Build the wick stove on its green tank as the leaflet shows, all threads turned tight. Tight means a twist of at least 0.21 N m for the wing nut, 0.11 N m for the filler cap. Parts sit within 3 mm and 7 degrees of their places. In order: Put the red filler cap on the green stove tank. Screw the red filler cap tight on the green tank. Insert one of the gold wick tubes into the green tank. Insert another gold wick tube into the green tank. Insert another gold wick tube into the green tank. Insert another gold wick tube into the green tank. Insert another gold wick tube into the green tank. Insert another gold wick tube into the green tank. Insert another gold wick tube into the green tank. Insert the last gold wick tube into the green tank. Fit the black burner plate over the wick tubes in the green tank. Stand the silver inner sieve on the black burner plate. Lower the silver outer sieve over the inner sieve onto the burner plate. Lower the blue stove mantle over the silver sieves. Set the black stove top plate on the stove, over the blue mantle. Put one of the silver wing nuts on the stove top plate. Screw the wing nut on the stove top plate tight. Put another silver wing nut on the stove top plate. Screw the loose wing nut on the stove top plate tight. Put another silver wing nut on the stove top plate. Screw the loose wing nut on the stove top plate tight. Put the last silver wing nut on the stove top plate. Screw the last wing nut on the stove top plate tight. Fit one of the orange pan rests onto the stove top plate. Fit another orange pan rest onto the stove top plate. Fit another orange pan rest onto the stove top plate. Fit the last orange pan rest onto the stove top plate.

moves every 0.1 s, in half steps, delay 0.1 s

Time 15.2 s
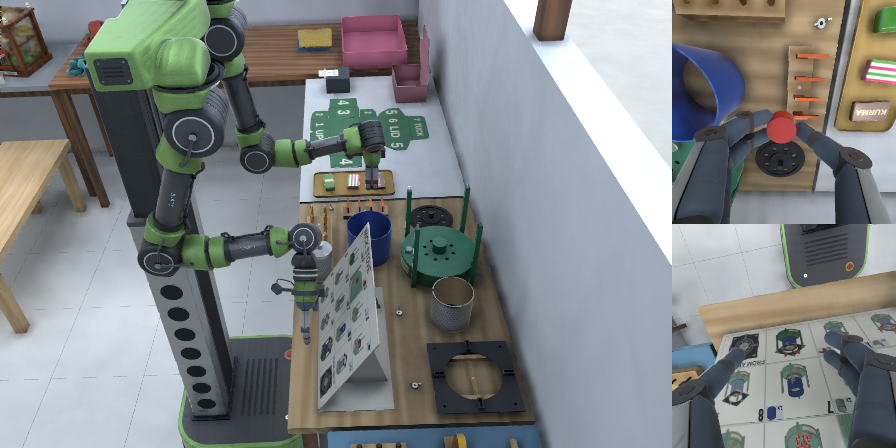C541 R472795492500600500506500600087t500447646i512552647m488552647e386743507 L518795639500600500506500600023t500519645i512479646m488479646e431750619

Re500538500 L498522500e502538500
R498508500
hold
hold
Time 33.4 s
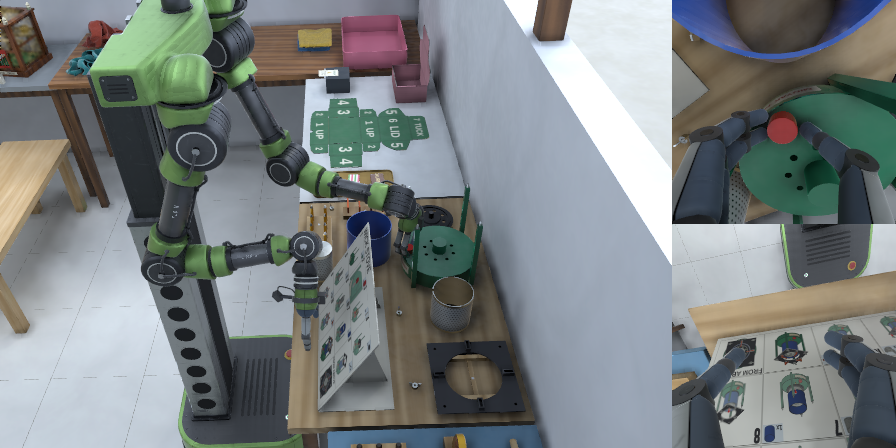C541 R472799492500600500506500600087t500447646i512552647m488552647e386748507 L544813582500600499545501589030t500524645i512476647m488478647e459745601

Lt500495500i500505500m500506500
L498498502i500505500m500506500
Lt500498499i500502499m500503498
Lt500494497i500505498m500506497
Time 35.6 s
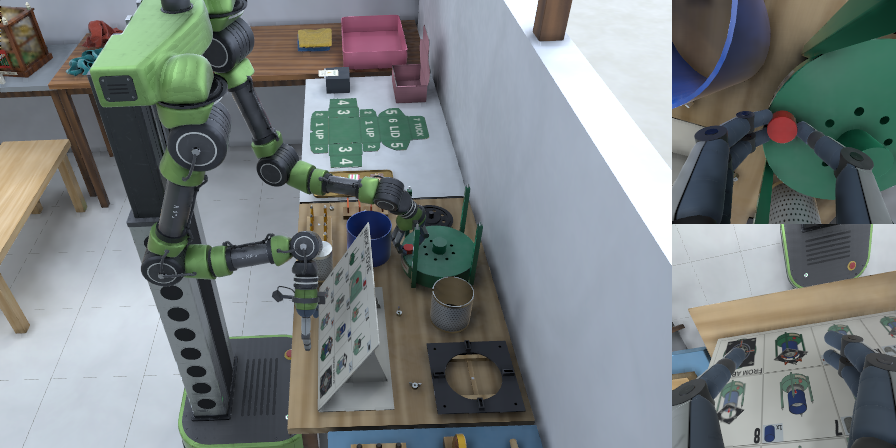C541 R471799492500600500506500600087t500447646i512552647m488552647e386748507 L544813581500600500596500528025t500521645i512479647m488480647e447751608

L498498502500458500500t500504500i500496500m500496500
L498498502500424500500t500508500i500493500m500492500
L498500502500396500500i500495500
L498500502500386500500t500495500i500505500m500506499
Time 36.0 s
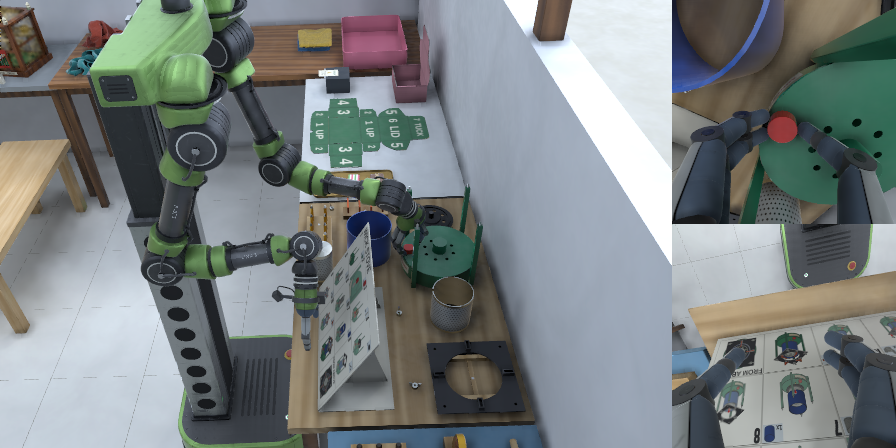C541 R471799492500600500506500600087t500447646i512552647m488552647e386748507 L544813582500600500584501555036t500527645i512474647m488474647e451749605

L498498502500384500500t500495500i500505500m500506499
L498498502502390500500i500505500
L498498502502424500500t500495500i500505500m500505500
L498498502502460500500i500505500
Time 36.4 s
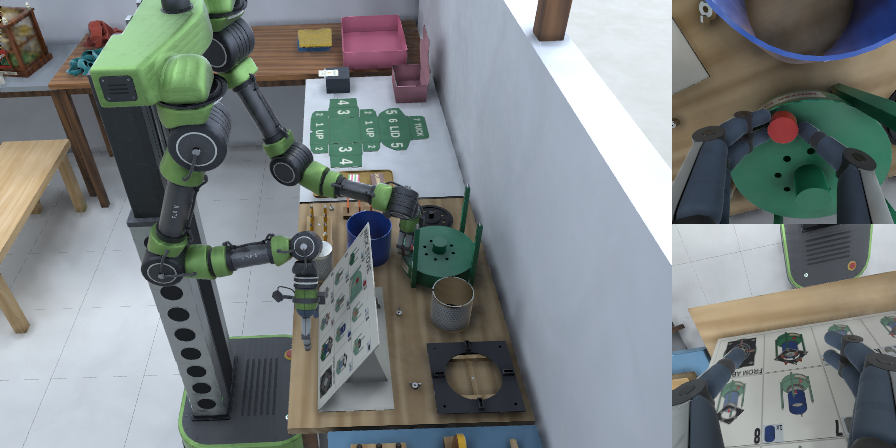C541 R472799492500600500506500600087t500447646i512552647m488552647e386748507 L544813582500600499531501595028t500523645i512478647m488478646e461744600

Lt500498500i500505500m500504500
Lt500498499i500502499m500501499
L498498502t500494497i500504498m500504498
L498498502500508500500t500489496i500507497m500507497
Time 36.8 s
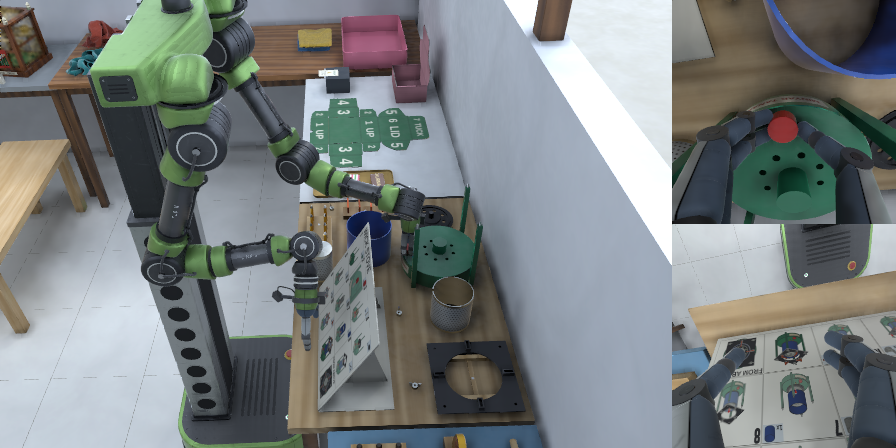C541 R471799492500600500506500600087t500447646i512552647m488552647e386748507 L544813582500600500521500598025t500522646i512479647m488480647e462743600

L498498500500542500500t500488496i500508497m500508497
L498498500500580500500t500490497m500508498
L498498500498608500500t500490497i500508498
L498496500498620498500
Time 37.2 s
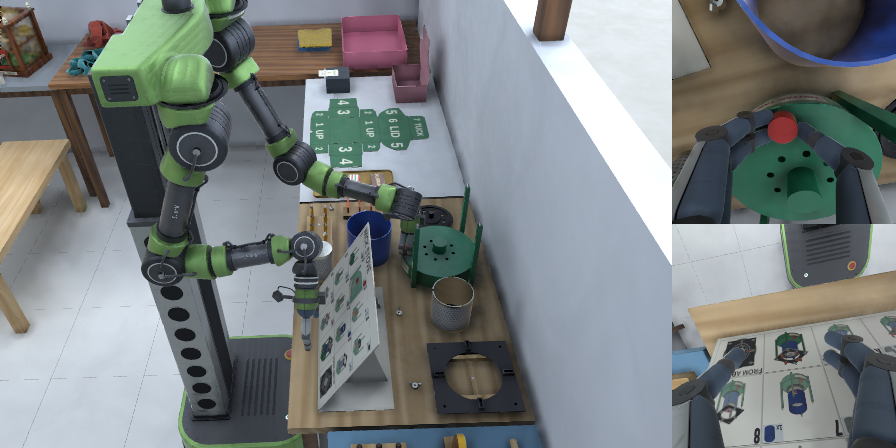C541 R472799492500600500506500600087t500447646i512552647m488552647e386748507 L544813582499600500541500591023t500520645i512480646m488481646e459745601

L500498500500622498500m500507498
L500498500500616498500t500492497i500506498m500505498
L500496500500576498500t500497499i500502499m500502499
L500496502498532498500t500501500i500499500m500499500
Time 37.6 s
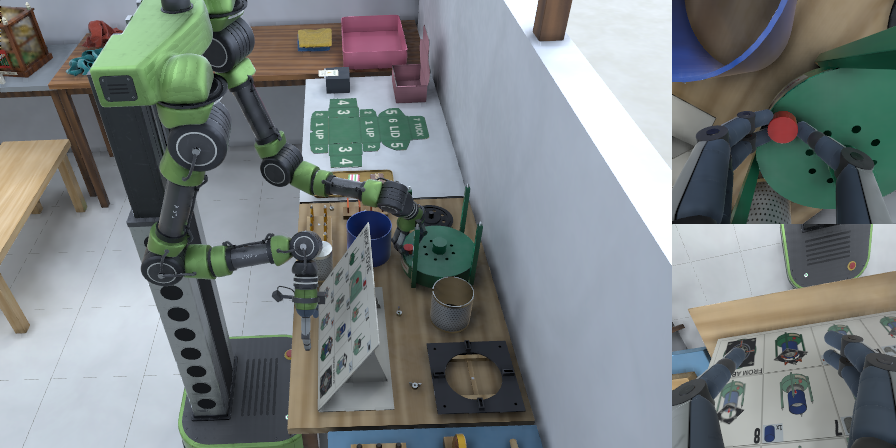C541 R471799492500600500506500600087t500447646i512552647m488552647e386748507 L544813581499600500594501535023t500521645i512480646m488481646e448751608

L500496502498504498500t500502500i500498500m500498500
L498498500500490498500t500504500i500497500m500497500
L498498500500460500500t500505500i500496500m500496500
L498500502500424500500t500507500i500494500m500493500
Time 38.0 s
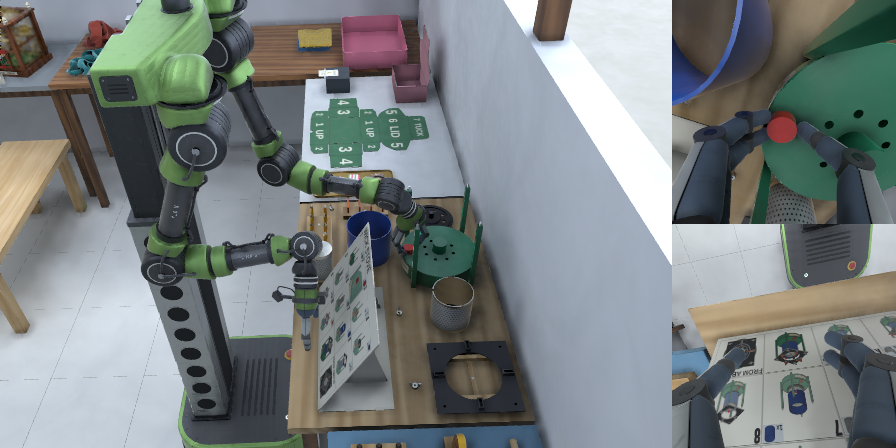C541 R471799492500600500506500600087t500447646i512552647m488552647e386748507 L544813582500600500595500530028t500523645i512477647m488478646e447751608

L498498502500396500500
L498498502500386500500t500496500i500505500m500504500
L498498502502384500500t500496500i500505500m500505500
L498498502502390500500i500505500
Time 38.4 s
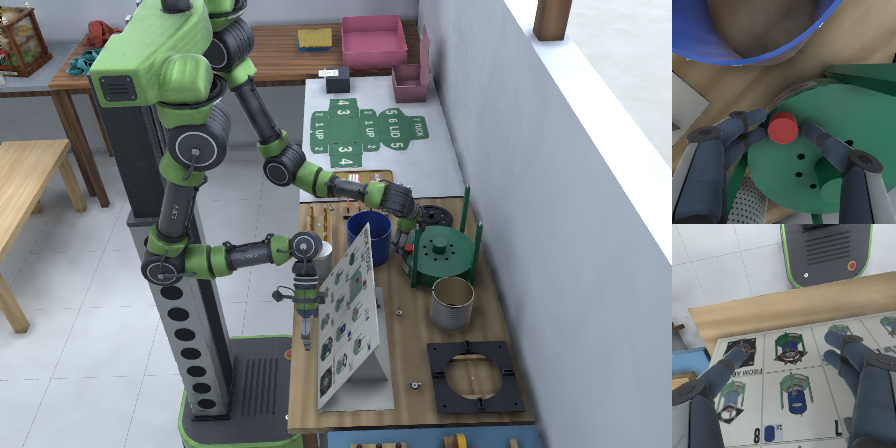C541 R471799492500600500506500600087t500447646i512552647m488552647e386748507 L544813582500600499560501580035t500527645i512475647m488475646e456747602

L498498502502424498500t500496500i500505500m500505500
L498498502502460500500t500496500i500505500m500505500
L498498502i500505500
Lt500501500i500501500m500501500
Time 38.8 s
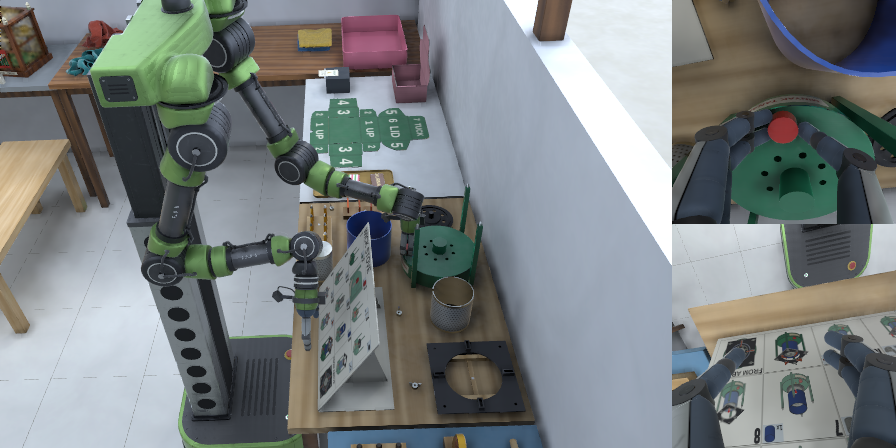C541 R472799492500600500506500600087t500447646i512552647m488552647e386748507 L544813582500600500522500597026t500523645i512479647m488480647e462744600

Lt500496499i500504499m500503499
L498498502500508500500t500492498i500507498m500506498
L500500502498542500500t500489496i500509496m500508497
L500500500498580500500i500509497
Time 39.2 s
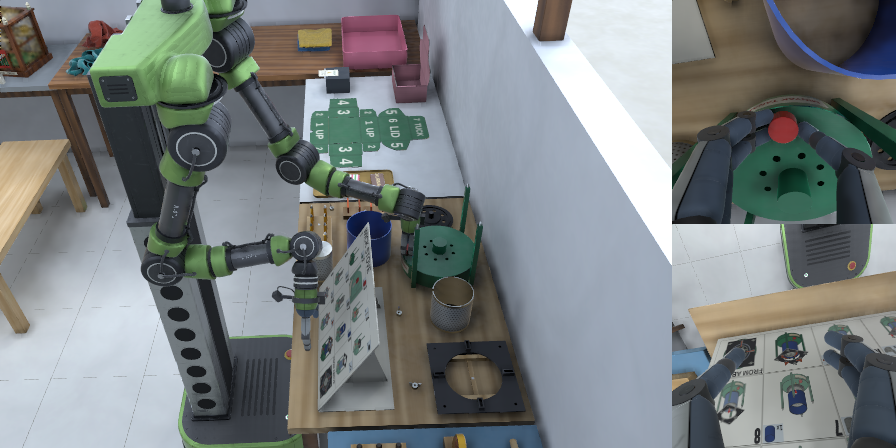C541 R471799492500600500506500600087t500447646i512552647m488552647e386748507 L544813582500600500522500598024t500522645i512480647m488480647e462743600

L500498500498608498500t500490497i500510497m500508498
L500498500500620498500
L500498500500622498500
L500498500500614498500i500509497
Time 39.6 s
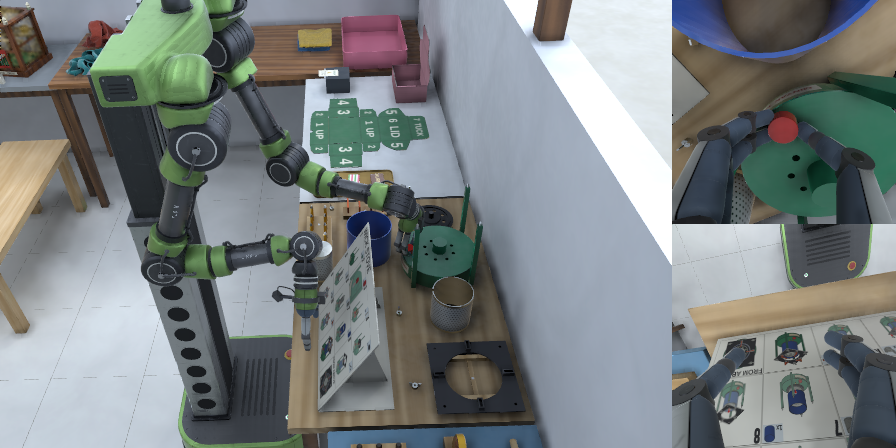C541 R471799492500600500506500600087t500447646i512552647m488552647e386748507 L544813582499600499577501564023t500521645i512481647m488481646e451749605

L500498500501580496500
L500498500501542496500
hold
hold
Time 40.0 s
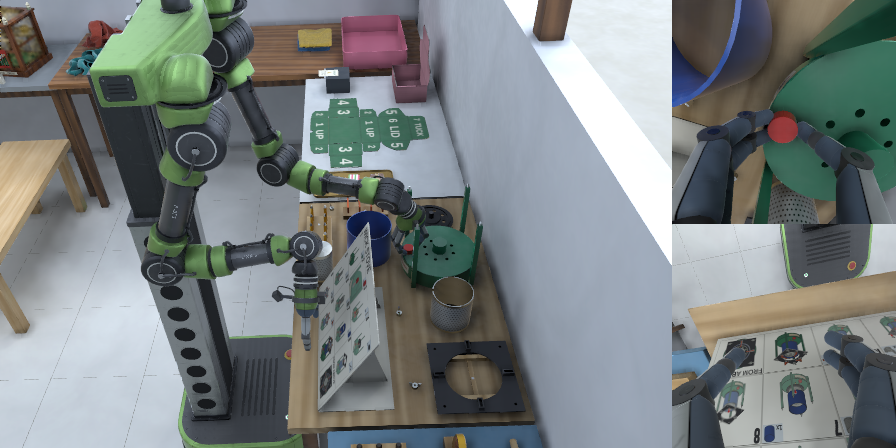C541 R471799492500600500506500600087t500447646i512552647m488552647e386748507 L544813581500600500597500526023t500521645i512480647m488481647e447751608

L500498502
hold
hold
L500498500500494500500t500495499i500505499m500504499
L500498500500490500500t500501500i500500501m500501500
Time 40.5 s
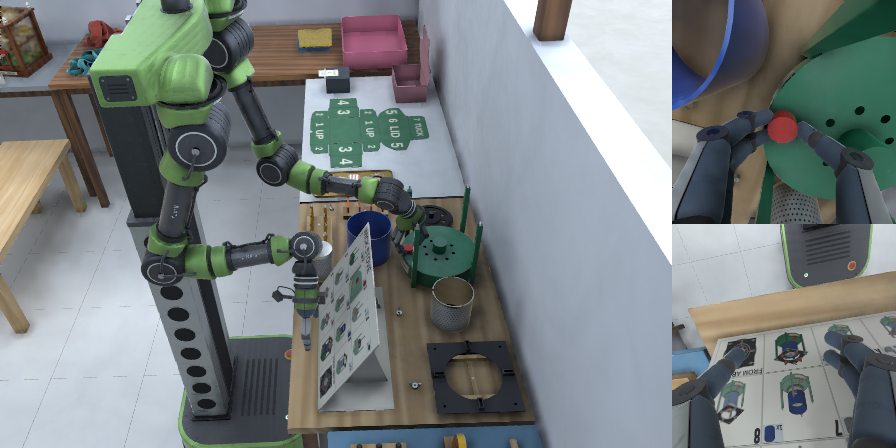C541 R471799492500600500506500600087t500447646i512552647m488552647e386748507 L544813581500600500597500525023t500521645i512480647m488481647e447751608

L500498500500490500500t500502500i500498500m500499500
L500498502500488500500t500503500i500497500m500497500
L498500502500458500500t500504500i500496500m500497500
L498500502500422500500t500507500i500492499m500491499
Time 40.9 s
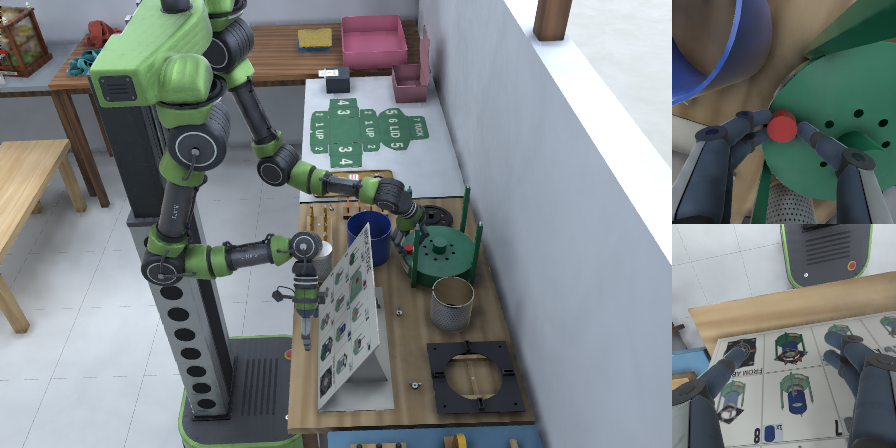C541 R471799492500600500506500600087t500447646i512552647m488552647e386748507 L544813581500600500595500530027t500523645i512478647m488479647e447751608

L496500501500396500500
L498498502500386500500t500496501i500506500m500505500
L498498502502384500500t500496500i500505500m500505500
L498498502502390500500t500495500m500505500
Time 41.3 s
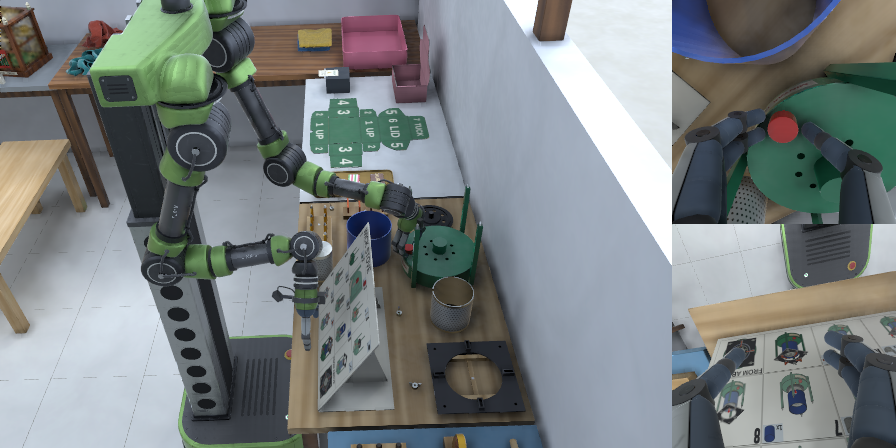C541 R471799492500600500506500600087t500447646i512552647m488552647e386748507 L544813582500600499560501580034t500526646i512474647m488475647e457747602

L497500504502424500500t500495500i500506500m500505500
Lt500495500m500505500
L498498502500488500500t500501500i500505500m500505500
Lt500499500i500501500m500501500
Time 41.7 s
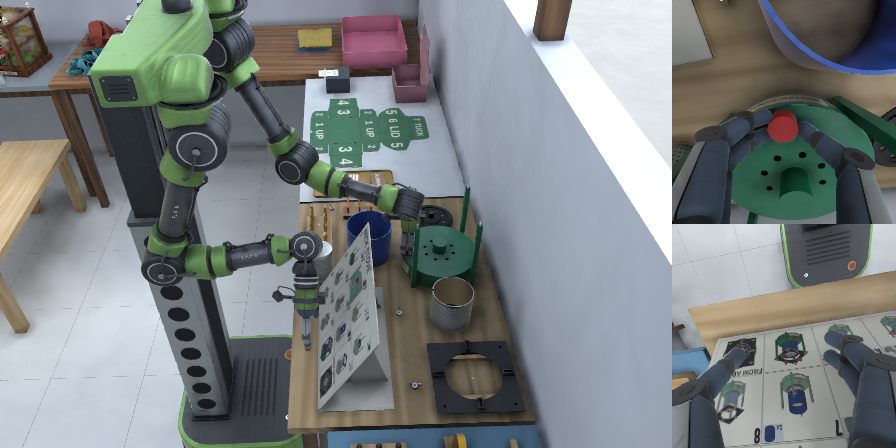C541 R472799492500600500506500600087t500447646i512552647m488552647e386748507 L544813582500600500523500597025t500522646i512479647m488480647e462744600

Lt500489496i500508497m500507497
L498500502t500478491i500515494m500514494
L498502502t500472487i500521492m500520492
L498502502500506500500t500474488i500520492
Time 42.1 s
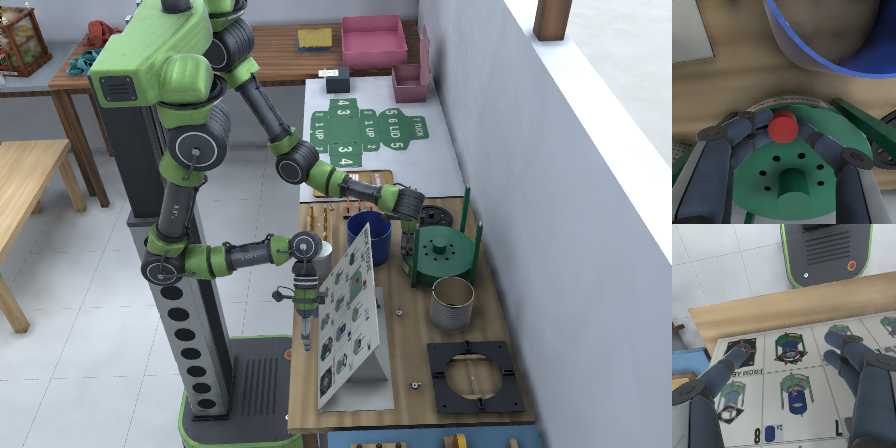C541 R471799492500600500506500600087t500447646i512552647m488552647e386748507 L544813582500600500521500598022t500520645i512481646m488482646e462744600

L498502500500540500500
L498502500500580500500
L498502500500610500500
L498502500500622498500
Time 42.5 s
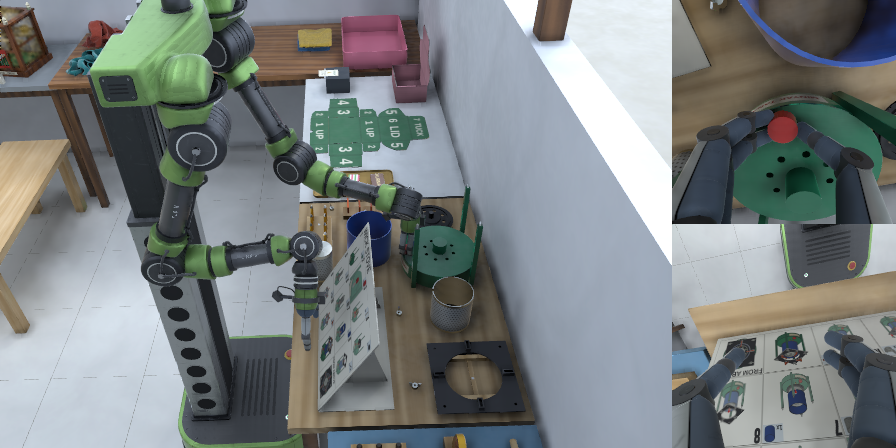C541 R471799492500600500506500600087t500447646i512552647m488552647e386748507 L544813582499600499547501588021t500520645i512481646m488482646e457747602

L498502500500624498500
L498502502500618498500i500523491m500515494
L498502502501584496500i500525491m500511495
L499502504501546496500i500523492m500505498
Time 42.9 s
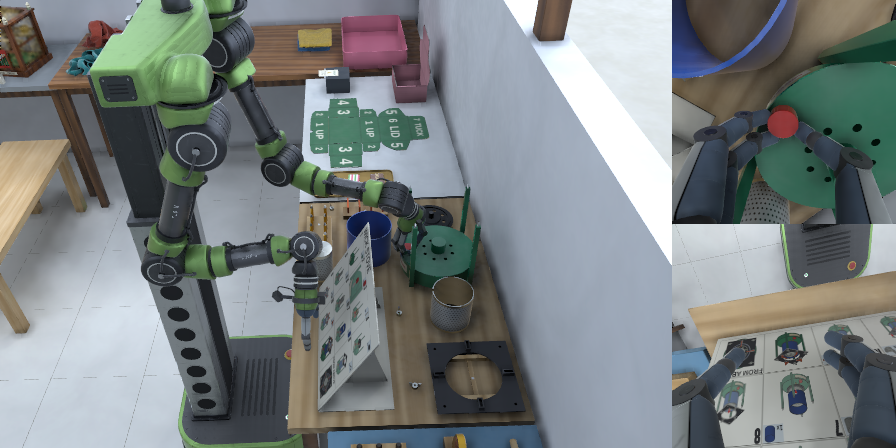C541 R471799492500600500506500600087t500447646i512552647m488552647e386748507 L544814581498600499590502543016t500518644i512478646m488491644e450750607

Lt500479490m500501499
Lt500479490i500526491
hold
hold
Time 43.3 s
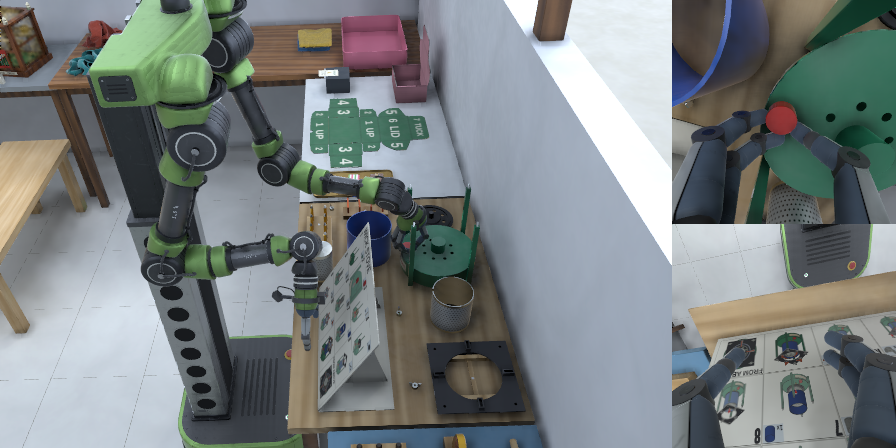C541 R471799492500600500506500600087t500447646i512552647m488552647e386748507 L544813581499600500597501525013t500515643i512476647m488494642e448751608

hold
L498502502t500490496i500514497
L496500501t500499500i500501500
Lt500501500i500499500m500498500
Lt500503500i500498500m500497500
Lt500503500i500497500m500495501
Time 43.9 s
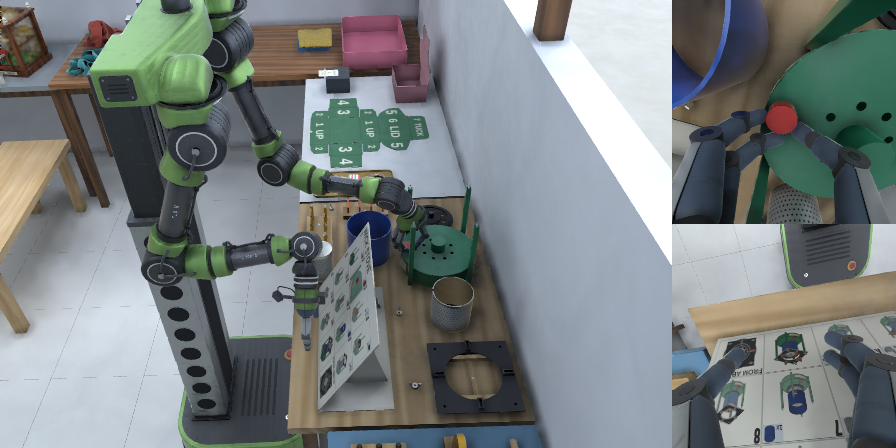C541 R472799492500600500506500600087t500447646i512552647m488552647e386748507 L544814582500600500597500525017t500517644i512474647m488493642e447751608

L498496500t500509501i500493500m500486503
L498478500t500512501m500483503
L496454501t500501502i500506500m500495504
L485432504500502500500t500498501i500513499m500500502
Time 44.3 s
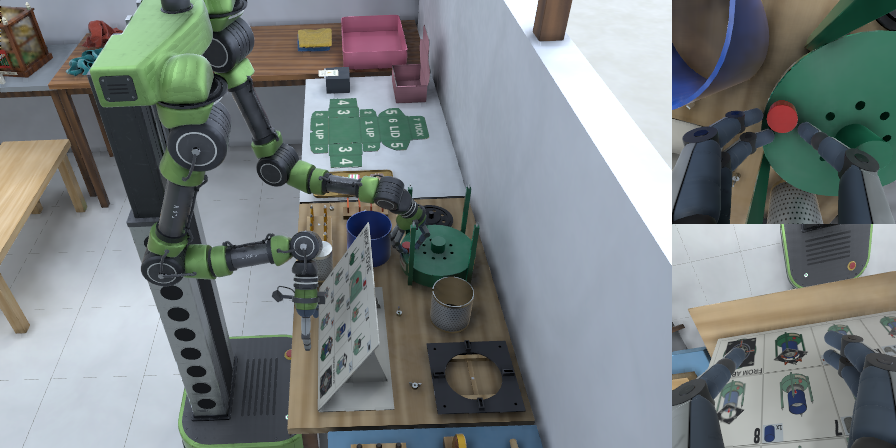C541 R471799492500600500506500600087t500447646i512552647m488552647e386748507 L544812582500600500597500525035t500526645i512468647m488480645e447751608

L469420508502504500500t500491501i500513500m500502502
L435428517504508501500t500495500i500506500m500503500
L403442524504512499500t500495500i500505500
L380462533502512498500t500497499i500503499m500504499
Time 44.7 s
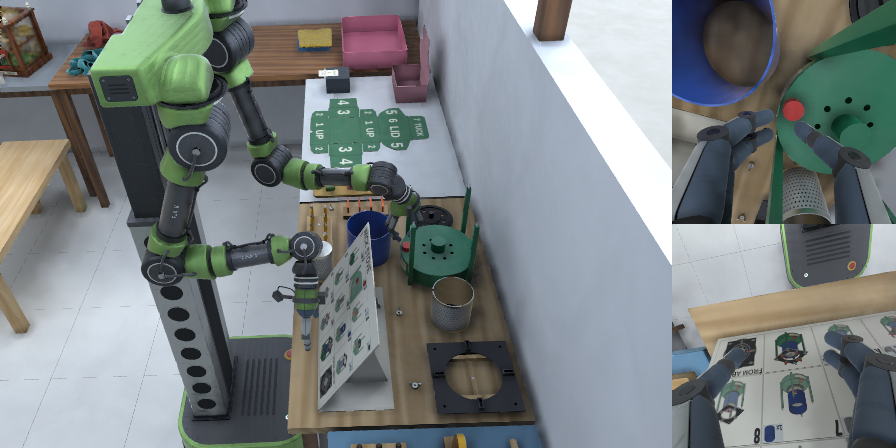C541 R472799492500600500506500600087t500447646i512552647m488552647e386748507 L535798584500600502598499521020t500519646i512481647m488482647e438754611

L373478540502512498500t500492497i500507498m500508498
L370490546502510500500t500497499i500502499m500502499
L373498550500510500500t500494498i500504499m500503499
L375504554498508502500t500504502i500499501m500497501
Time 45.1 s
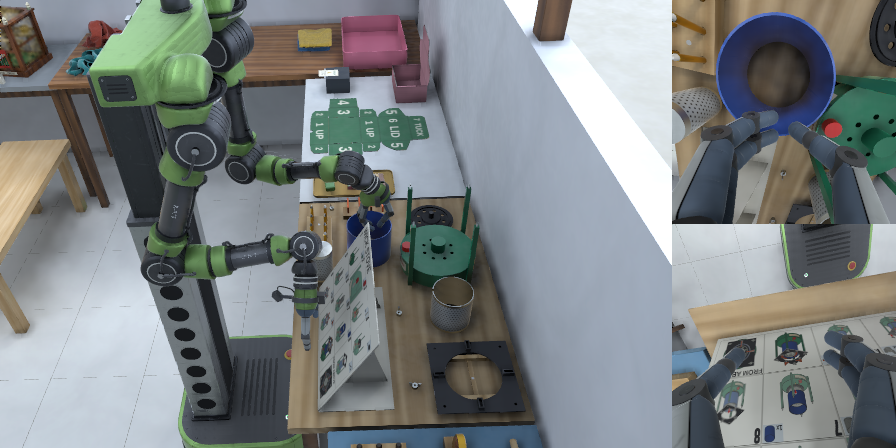C541 R471799492500600500506500600087t500447646i512552647m488552647e386748507 L513795591502600502599498514010t500513644i512485645m488487645e416755620

L378510559498508502500
L382514564498506502500
L386520564498506502500
L396526560498506502500
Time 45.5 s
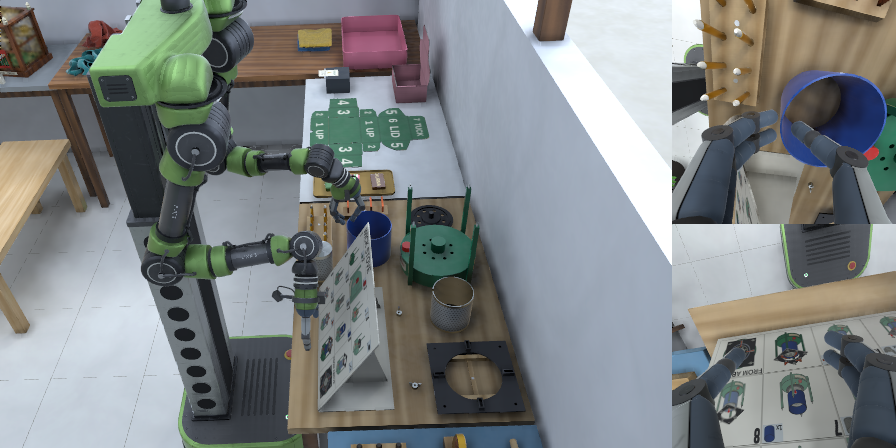C541 R471799492500600500506500600087t500447646i512552647m488552647e386748507 L492798602501600501600499510015t500517646i512485646m488485646e393751628

L414532552498506502500
L440534538500504502500
L464530525
L482522512500502502500
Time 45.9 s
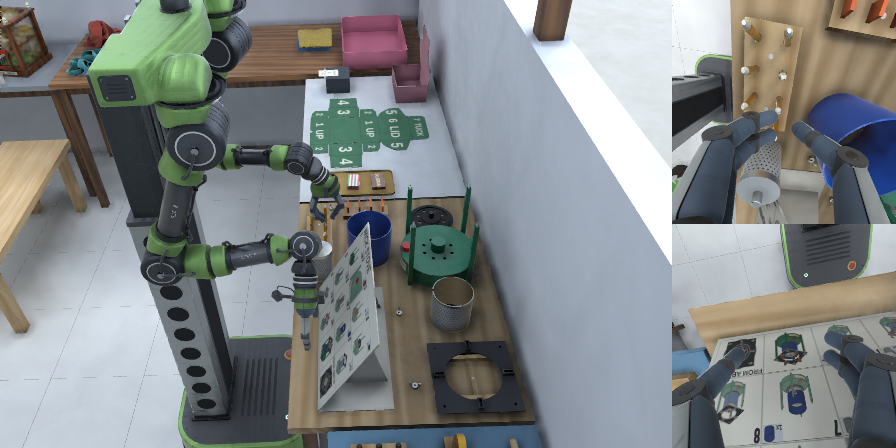C541 R471799492500600500506500600087t500447646i512552647m488552647e386748507 L480802609501600500600499507015t500517646i512485646m488485646e380746629

hold
hold
hold
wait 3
L506516501502500500500
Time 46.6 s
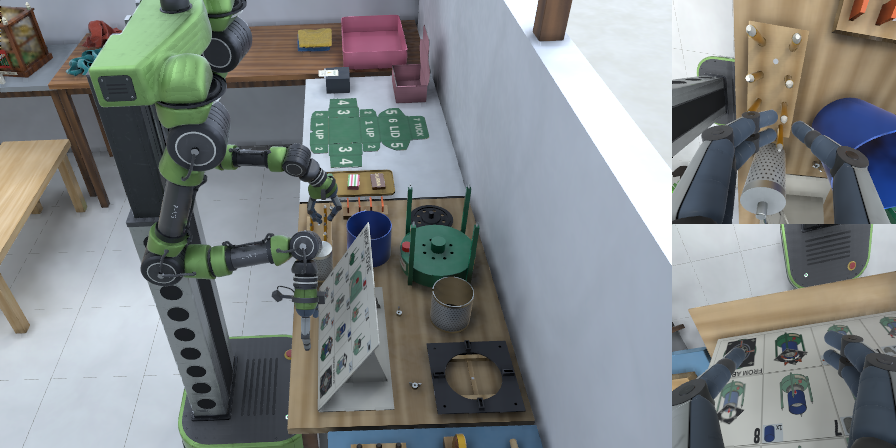C541 R471799492500600500506500600087t500447646i512552647m488552647e386748507 L479805610500600499600500506015t500517646i512485646m488485646e378745628

L510534501t500495500i500504500m500503500
L510544501t500494500m500504500
L506542503i500505500m500504500
L502528502t500494500i500505500m500504500
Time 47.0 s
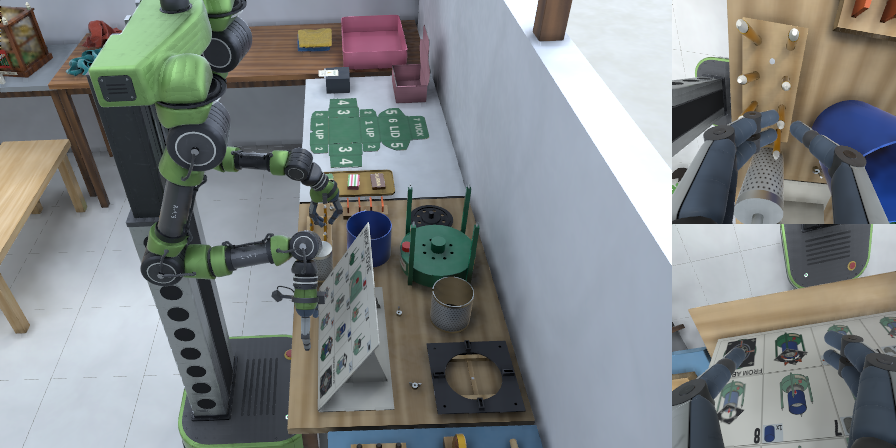C541 R471799492500600500506500600087t500447646i512552647m488552647e386748507 L480809610500600500600500506010t500514646i512487646m488486646e379746628

Lt500494500i500505500m500504500
Lt500494500i500505500m500504500
Li500505500m500505500
Lt500500499m500505500
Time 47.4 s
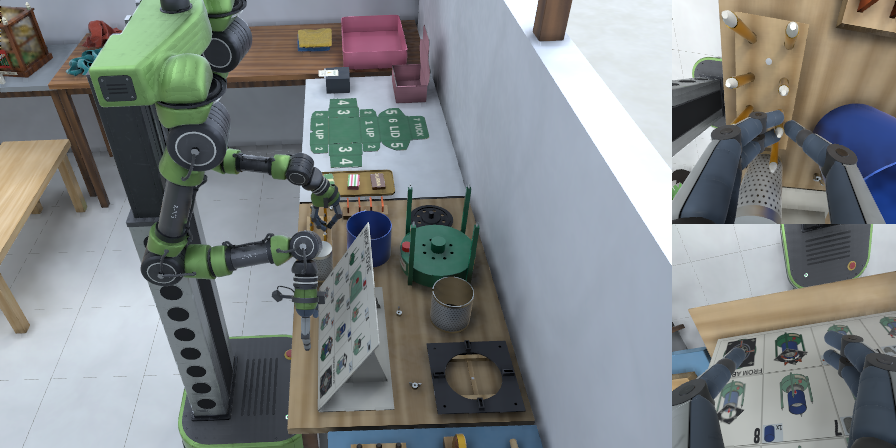C541 R471799492500600500506500600087t500447646i512552647m488552647e386748507 L481813610500600500600500506000t500507646i512492647m488491647e380746627

Lt500497498i500501499m500501499
Lt500495498i500502499m500502499
L500498500
L500482500i500502499m500502499
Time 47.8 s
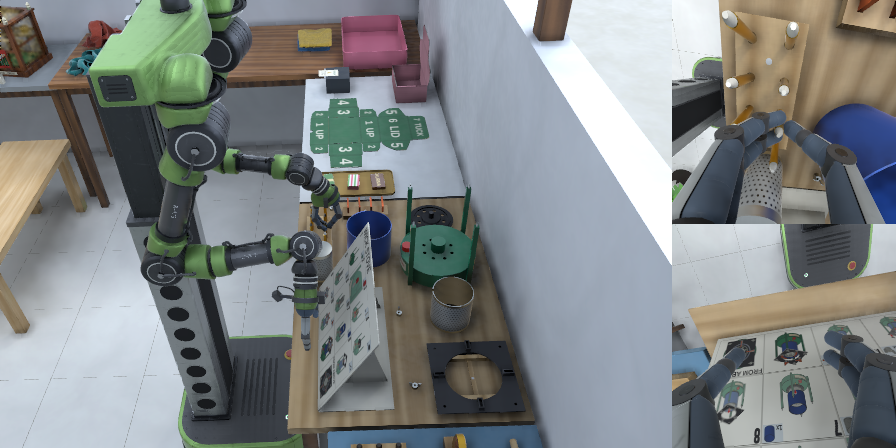C541 R471799492500600500506500600087t500447646i512552647m488552647e386748507 L481813610500600500600500506000t500506645i512493647m488491647e380746627

L500466500
L498458500
L498462500
L498476500
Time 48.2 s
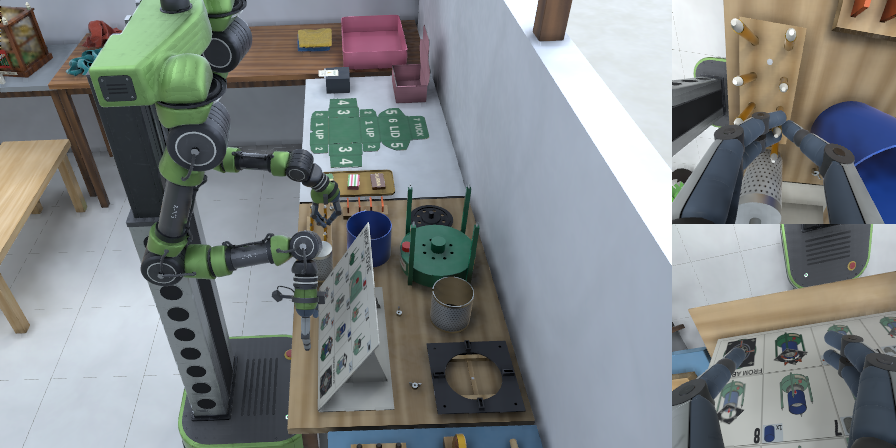C541 R471799492500600500506500600087t500447646i512552647m488552647e386748507 L481808610500600500600500506000t500505645i512494646m488491647e379746628

hold
hold
hold
hold
hold
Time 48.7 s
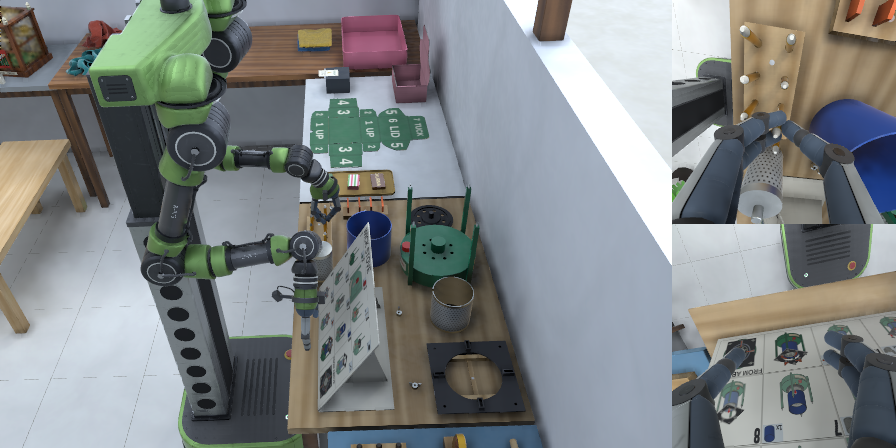C541 R471799492500600500506500600087t500447646i512552647m488552647e386748507 L480805610500600500600500506000t500505645i512494646m488491647e379745628

hold
L502500498
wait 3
L500476500
L504450499
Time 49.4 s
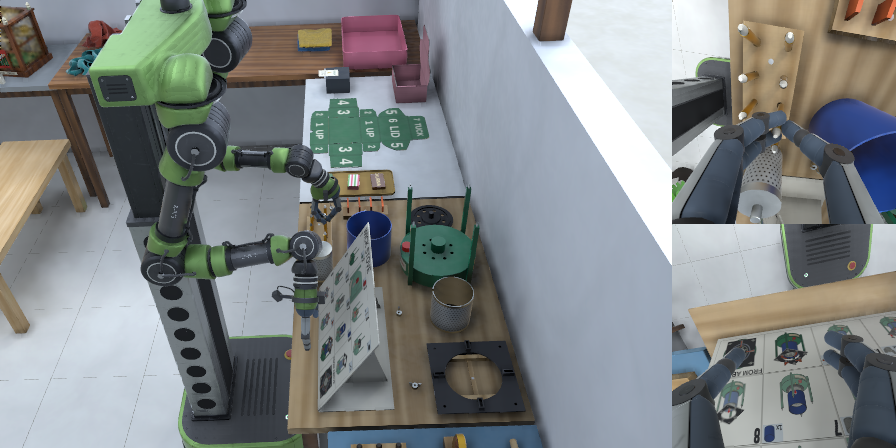C541 R471799492500600500506500600087t500447646i512552647m488552647e386748507 L481805610500600500600500506000t500505645i512494646m488491647e379746628

L520418491
L537402483500500502500
L565400473
L588412466499500504500
